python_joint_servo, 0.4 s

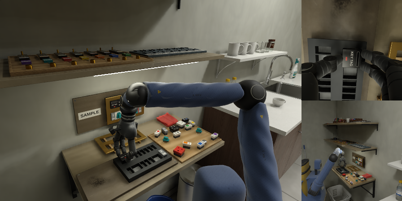R joints 149 6 -93 98 -71 59 168, 465 223 65, -3 11 -99, 89 46 2, 39, tips 0 -31 176, 15 30 178, -15 30 178. Torso joints 186. Base. Camera -209 233 602, 91 -17 -38, -17 -98 2
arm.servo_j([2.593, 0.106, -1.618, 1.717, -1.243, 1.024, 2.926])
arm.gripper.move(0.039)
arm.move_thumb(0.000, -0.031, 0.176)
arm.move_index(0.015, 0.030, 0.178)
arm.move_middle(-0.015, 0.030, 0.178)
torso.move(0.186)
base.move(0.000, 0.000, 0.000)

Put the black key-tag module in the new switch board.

arm.servo_j([2.647, 0.060, -1.658, 1.696, -1.282, 1.042, 2.872])
arm.gripper.move(0.024)
arm.move_thumb(0.000, -0.026, 0.175)
arm.move_index(0.015, 0.026, 0.177)
arm.move_middle(-0.015, 0.026, 0.177)
